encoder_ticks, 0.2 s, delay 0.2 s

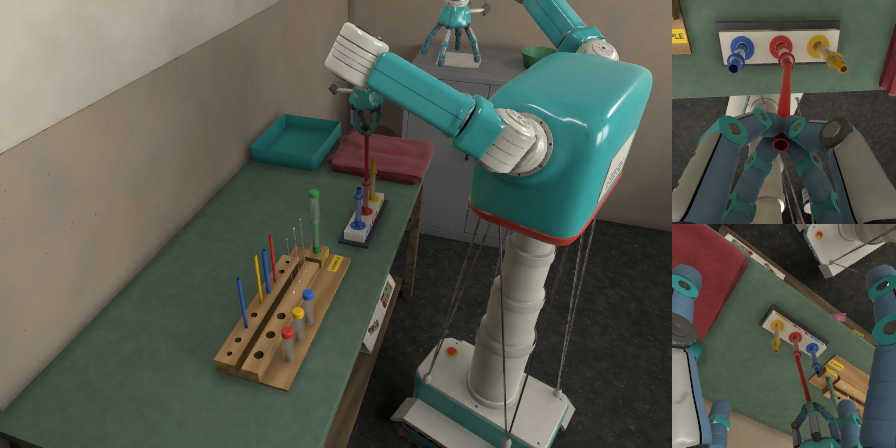R joints 113 51 -68 103 121 -101 -19, 359 -110 477, 0 0 -100, -19 98 0, 126, tips 0 -73 123, 72 0 123, 0 72 123, -72 0 123. L joints 112 50 -102 100 -63 67 38, 456 129 318, 2 -9 -100, 91 -42 6, 4, tips 0 7 123, 9 0 123, 0 -11 124, -8 0 122. Torso joints 508. Base. Camera -255 1131 903, 51 -63 -59, -78 -63 -1
3329,2624,1280,3221,3429,903,1829,126,0,-73,123,72,0,123,0,72,123,-72,0,123,3327,2619,890,3183,1330,2808,2479,4,0,7,123,9,0,123,0,-11,124,-8,0,122,508,0,0,2048

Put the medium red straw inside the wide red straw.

3328,2624,1280,3220,3429,903,1829,126,0,-73,123,72,0,123,0,72,123,-72,0,123,3320,2508,872,3091,1334,2867,2489,0,0,-7,114,-14,-4,107,1,16,104,13,-4,107,507,0,0,2048
